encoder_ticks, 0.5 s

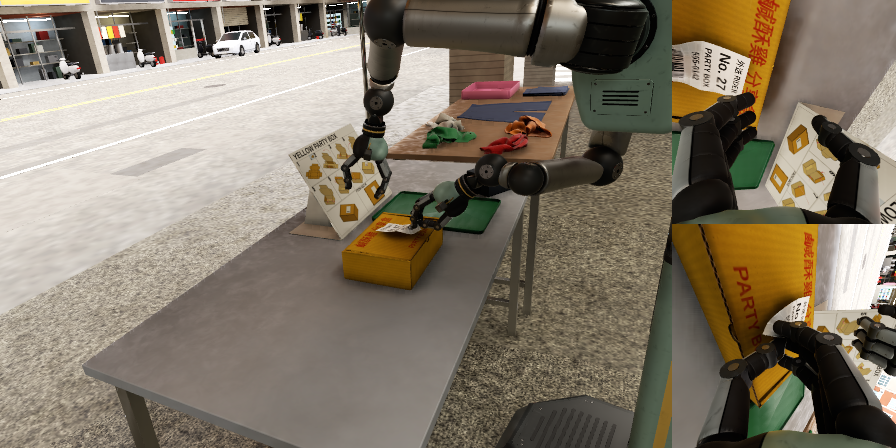R joints 7 -6 -69 96 68 -49 -14, 474 132 115, 76 16 -63, 62 12 78, 0, tips 0 -7 144, 23 -2 143, 0 7 147, -23 -3 144. L joints 102 19 -121 84 -65 0 1, 628 151 193, 20 11 -97, 88 41 23, 66, tips 0 42 145, 23 -41 146, 0 -41 147, -23 -41 147. Torso joints 839. Base. Camera -118 1133 614, 61 -69 -39, -77 -63 -9
2123,1979,1260,3136,2823,1492,1890,0,0,-7,144,23,-2,143,0,7,147,-23,-3,144,3206,2264,677,3009,1306,2051,2057,66,0,42,145,23,-41,146,0,-41,147,-23,-41,147,839,0,0,2048

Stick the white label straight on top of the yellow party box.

2121,2006,1270,3158,2784,1482,1904,0,0,0,141,23,-2,143,0,-8,140,-23,-3,144,3206,2264,677,3008,1306,2051,2056,66,0,42,145,23,-41,146,0,-41,147,-23,-41,147,839,0,0,2048
